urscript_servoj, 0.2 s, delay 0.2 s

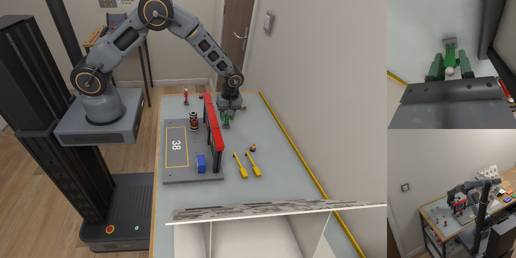R joints -2 44 93 1 43 90, 559 16 66, 0 1 -100, -100 -3 0, 31. Torso joints 572. Base. Camera 375 -661 609, 4 74 -67, 100 -5 1
servoj([-0.0304, 0.7668, 1.6251, 0.0091, 0.7502, 1.5659])
rq_move(170)
set_torso([0.572])
set_base([0.000, 0.000, 0.0000])

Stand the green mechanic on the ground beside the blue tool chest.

servoj([-0.0153, 0.5875, 1.6448, 0.0081, 0.9088, 1.4450])
rq_move(255)
set_base([0.000, 0.000, 0.0002])
